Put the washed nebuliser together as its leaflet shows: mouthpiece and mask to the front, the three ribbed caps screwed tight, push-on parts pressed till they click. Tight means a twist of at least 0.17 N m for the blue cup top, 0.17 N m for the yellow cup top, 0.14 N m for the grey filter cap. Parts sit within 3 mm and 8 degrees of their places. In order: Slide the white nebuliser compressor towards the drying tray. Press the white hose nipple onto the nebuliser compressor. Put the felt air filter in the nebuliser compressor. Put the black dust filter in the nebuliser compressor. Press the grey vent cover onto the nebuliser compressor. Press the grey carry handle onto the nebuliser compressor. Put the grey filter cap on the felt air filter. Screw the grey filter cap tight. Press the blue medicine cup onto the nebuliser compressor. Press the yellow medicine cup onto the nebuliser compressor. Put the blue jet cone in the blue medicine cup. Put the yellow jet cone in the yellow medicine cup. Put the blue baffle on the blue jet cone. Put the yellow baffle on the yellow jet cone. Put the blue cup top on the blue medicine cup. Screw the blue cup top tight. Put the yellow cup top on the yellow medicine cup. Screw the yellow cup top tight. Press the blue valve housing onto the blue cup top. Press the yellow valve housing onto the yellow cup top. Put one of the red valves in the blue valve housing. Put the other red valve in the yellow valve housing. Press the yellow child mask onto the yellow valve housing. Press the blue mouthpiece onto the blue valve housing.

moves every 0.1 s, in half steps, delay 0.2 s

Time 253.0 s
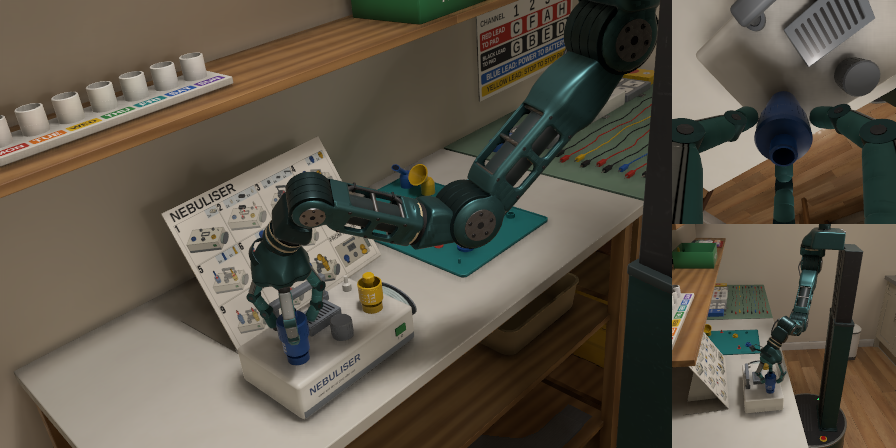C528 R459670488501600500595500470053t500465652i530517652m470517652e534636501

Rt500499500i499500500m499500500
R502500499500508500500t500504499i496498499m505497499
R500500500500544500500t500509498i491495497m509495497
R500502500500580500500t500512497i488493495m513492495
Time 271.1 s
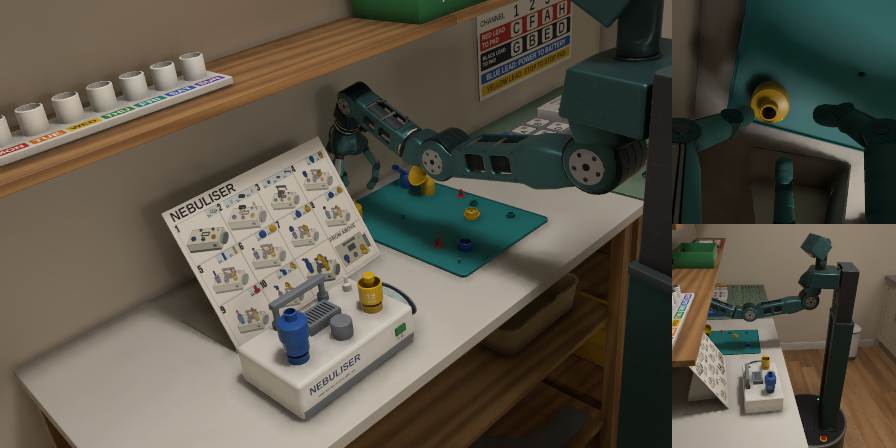C528 R485685643502600498551498414062t500461653i534520653m466520653e536643581

hold
hold
R499500498
hold
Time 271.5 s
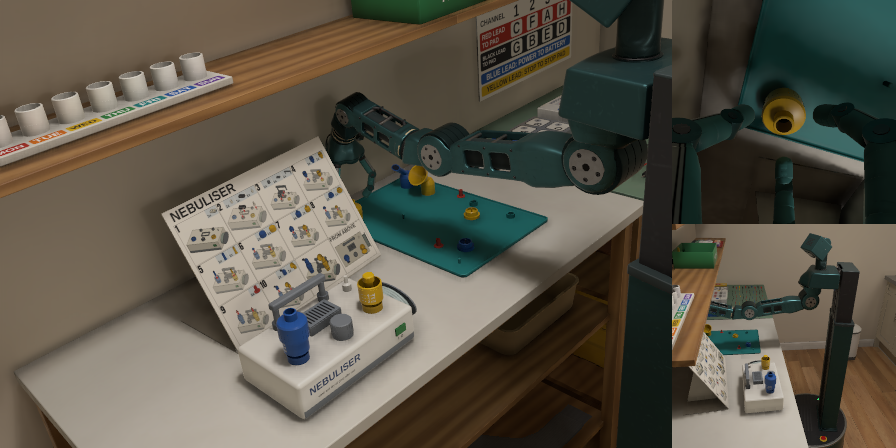C528 R482690644500600500553500415062t500461653i534520653m466520653e536642581

hold
R500510500500498500500
R500522500
R503530501
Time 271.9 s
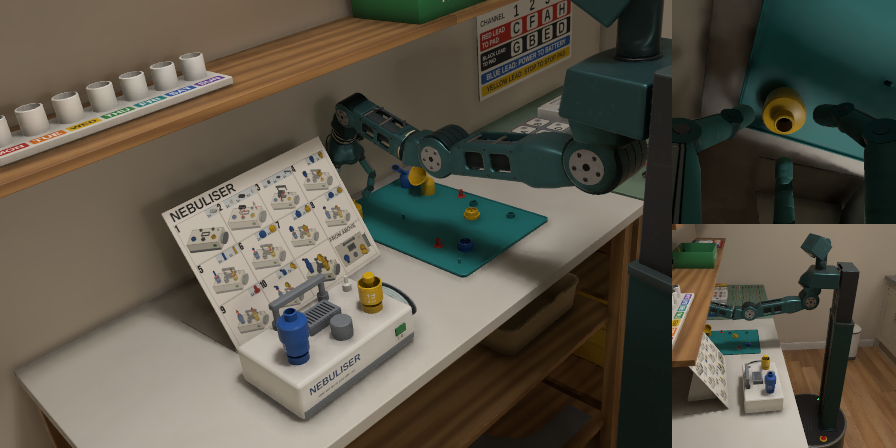C528 R482690644500600500553500415062t500461653i534520653m466520653e536643581

R500532500
R500532500
R500528500t500503500i497498500m503498500
R500522500t500505500i495497500m505497500
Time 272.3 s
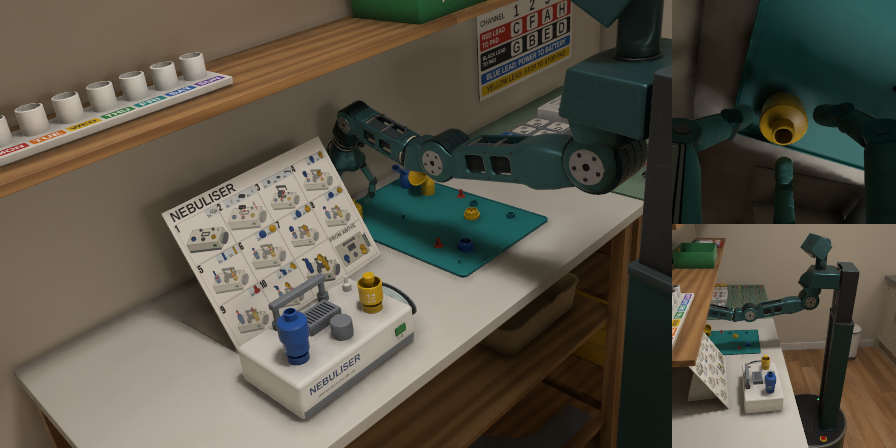C528 R482695644500600500553500415062t500461653i534520653m466520653e536645581

R500514500t500505500
R500506500t500505500i495497500m505497500
R500502500t500505500i495497500m505497500
Rt500505500i495497500m505497500
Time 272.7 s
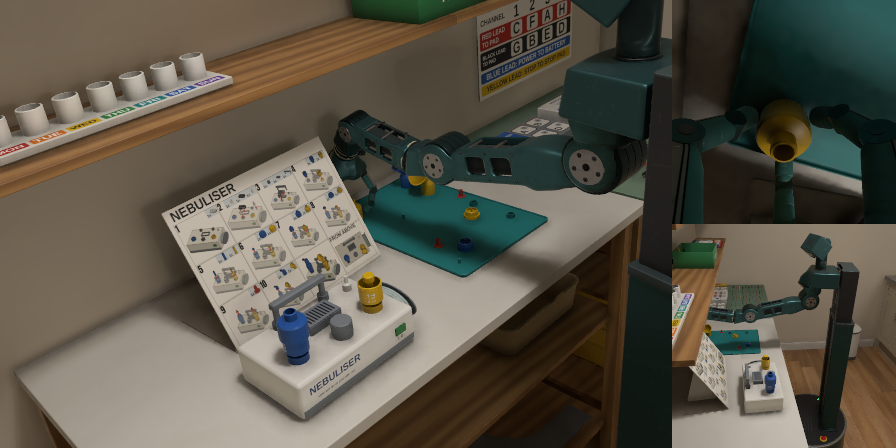C528 R482700644500600500553500415053t500465653i530517653m470517653e536646581

Rt500502499i498499499m502499499
Rt500505498i493496497m506496497
Rt500509496i488493495m511494495
R500498500t500511497i486492495m513492495
R500484500t500510497
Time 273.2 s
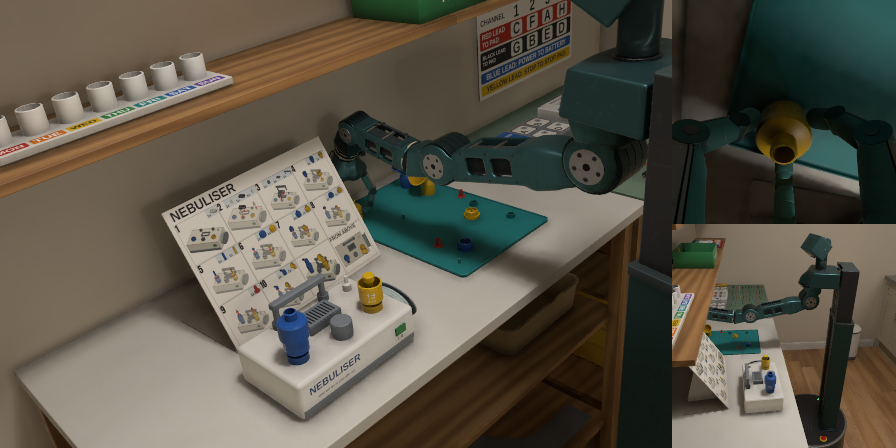C528 R482700644500600500553500415047t500468652i527516653m473516652e536647581

R502466499
R506446494500504500500
R513436487499506498500
R528430469498510497500
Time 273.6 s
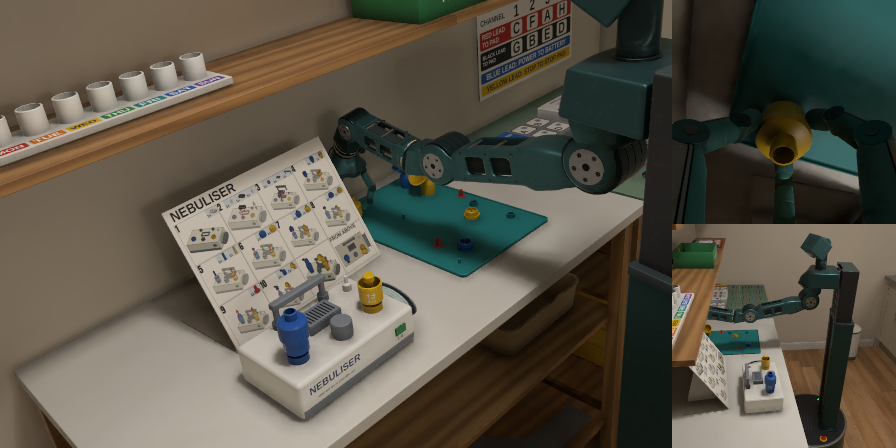C528 R483696644500600500553500415045t500469652i527515652m473515652e536647581

R542430449497514495500
R550436432499514494500
R551444422501512495500
R541452410505508497500
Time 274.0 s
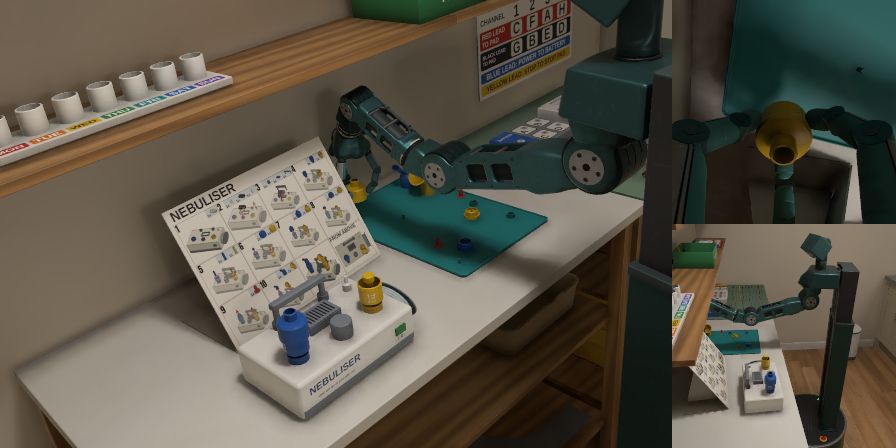C528 R488683638502600499547499412045t500469652i527515652m473515652e537652579

R527458402507504500500
R509468396510500508500
R494476394513496513500
R479484393514494519500
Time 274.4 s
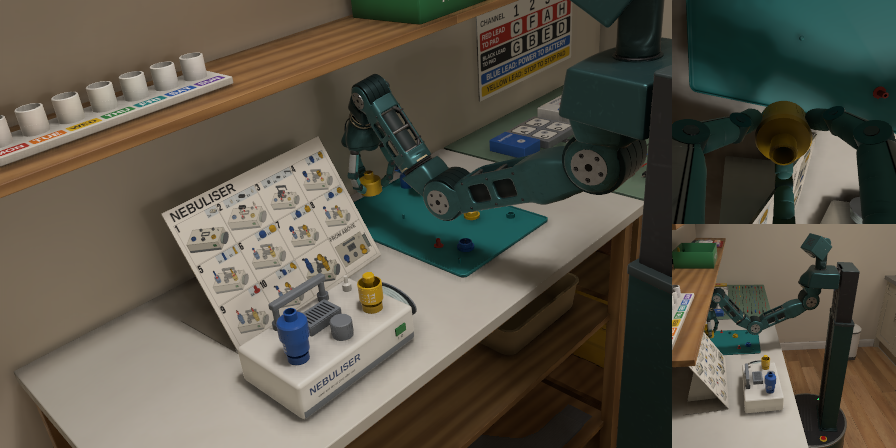C528 R497671617501600505542504409045t500469652i527515652m473515652e535666569

R471490394516492526500
R468496398514492531500
R467498403513492532500
R468498412511494533500
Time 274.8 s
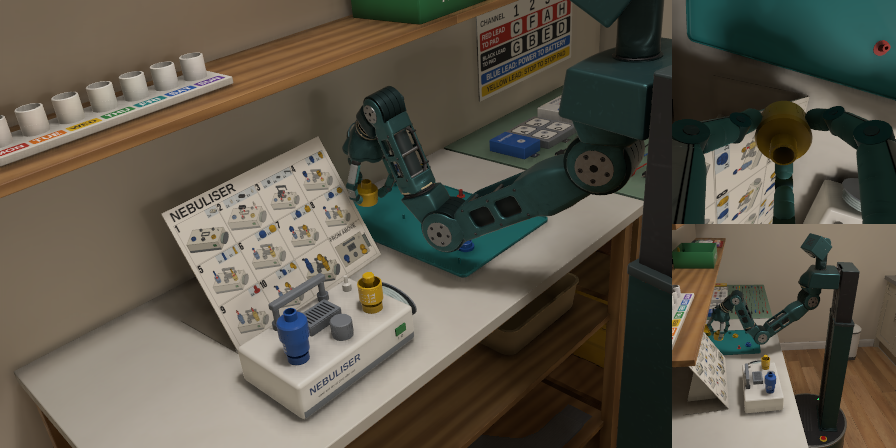C528 R492668595484597516544522413045t500469652i527515652m473515652e533677554

R470500420508496533500
R476500433506496529500
R478498445504496526500
R483498461503496520500
